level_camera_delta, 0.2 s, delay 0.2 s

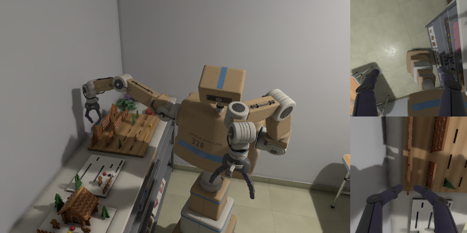R -490 931 1465, 1 100 0, 98 -1 -18, 21, tips 0 -19 146, 0 18 146. L 219 695 681, 0 100 0, -88 0 47, 126, tips 0 75 146, 0 -74 147. Base. Camera 1094, 2 51 86, 100 -3 0

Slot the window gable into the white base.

R500507499500500501501t500500500i500500500 L500500500
